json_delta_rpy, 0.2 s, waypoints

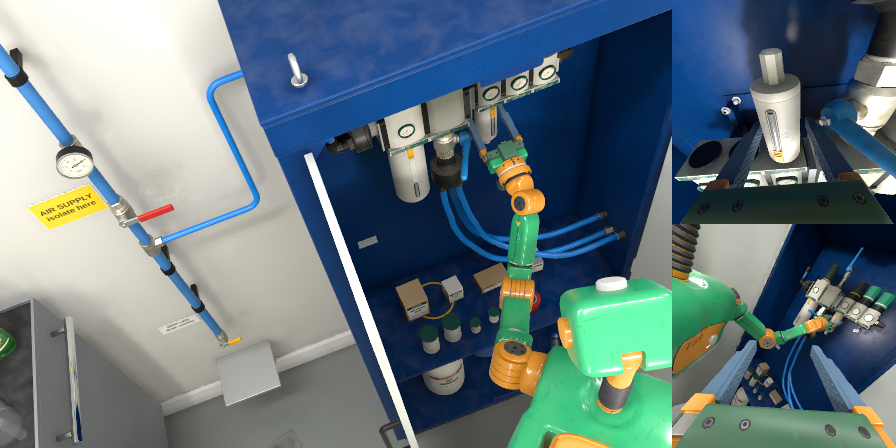R 279 -84 676, 0 100 -7, 91 3 41, 80. L 561 419 738, 66 67 33, -71 70 0, 62. Camera -425 14 1874, 43 41 -80, 45 -87 -20

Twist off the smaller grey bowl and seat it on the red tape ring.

{"right": {"position": {"x": 0.7, "y": -0.7, "z": -0.3}, "rotation": {"roll": 0.1, "pitch": 0.1, "yaw": -0.1}}, "left": {"position": {"x": 0.6, "y": -0.5, "z": -0.1}, "rotation": {"roll": -0.3, "pitch": -0.1, "yaw": 0.3}}}
